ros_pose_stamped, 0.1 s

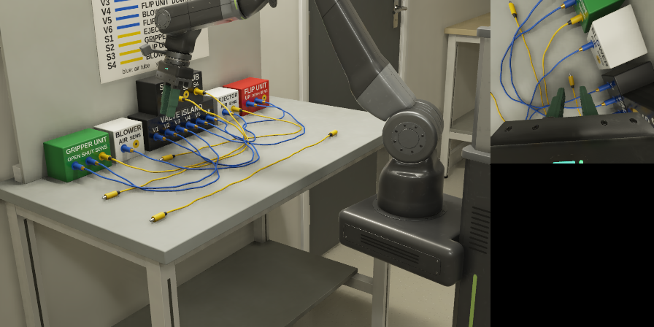R 630 248 130, 5 28 -96, 98 -18 0, 26. Base. Camera -733 1213 589, 70 -63 -35, -68 -73 -4
pose: {position: {x: 0.6303, y: 0.2478, z: 0.1299}, orientation: {x: -0.760, y: -0.635, z: -0.108, w: 0.092}}
gripper: {position: 0.0255}
base: {forward: 0.0000, left: 0.0000, turn_left: 0.000}

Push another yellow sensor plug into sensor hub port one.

pose: {position: {x: 0.6282, y: 0.2587, z: 0.0843}, orientation: {x: -0.729, y: -0.670, z: -0.103, w: 0.097}}
base: {forward: 0.0002, left: 0.0000, turn_left: 0.000}
